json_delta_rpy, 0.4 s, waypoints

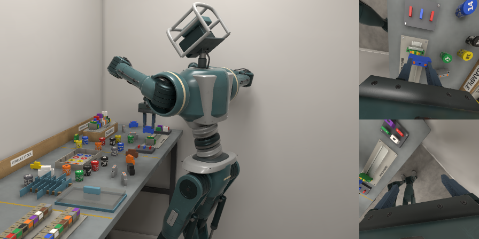R 329 -368 1081, 0 1 -100, -14 -99 -1, 110. L 398 -79 986, 0 2 -100, 92 38 0, 35. Base. Camera -830 1313 1457, 58 -78 -23, -80 -60 4

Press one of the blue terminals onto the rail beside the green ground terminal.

{"right": {"position": {"x": 0.1, "y": 0.3, "z": 0.2}}, "left": {"position": {"x": -7.0, "y": -17.3, "z": -11.7}, "rotation": {"roll": -0.4, "pitch": -0.1, "yaw": 2.9}, "grip": 0.20}}
